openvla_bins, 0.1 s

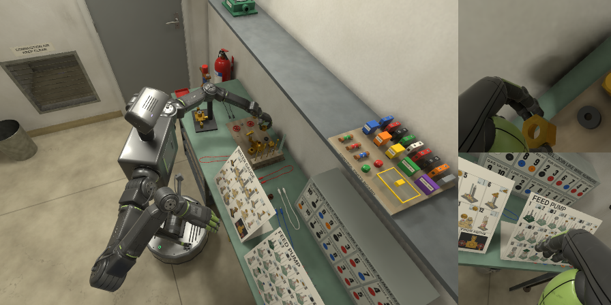R -105 266 933, -5 60 80, 100 9 -1, 96, tips 15 -12 123, 21 106 124, 4 106 125, -13 107 122, -28 104 102. L 246 -174 1677, -4 60 80, -96 19 -20, 33, tips 15 -22 124, 24 -70 125, 6 -71 125, -10 -42 56, -22 -41 51. Base. Camera 2114, 4 -60 -80

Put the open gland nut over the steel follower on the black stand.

128 128 128 128 128 128 255 128 128 128 128 128 128 128 128 128 128 128 128 128 128 128 127 131 118 128 124 122 48 128 128 128 128 128 128 128 128 128 128 128 128 128 128 128 128 128 128
